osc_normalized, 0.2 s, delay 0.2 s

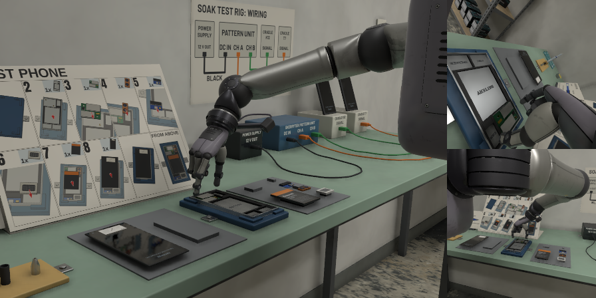R 534 -17 42, 8 3 -100, -26 97 0, 40, tips 12 3 104, 12 76 106, 5 36 62, -9 34 55. Base. Camera -155 598 310, 71 -68 -21, -69 -73 2

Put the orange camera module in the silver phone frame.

[0.000, 0.000, 0.000, 0.000, 0.000, 0.000, -0.15, 0.000, -0.039, 0.003, 0.000, 0.039, -0.003, 0.000, 0.000, 0.000, 0.000, 0.000, 0.000, 0.000, 0.000, 0.000]
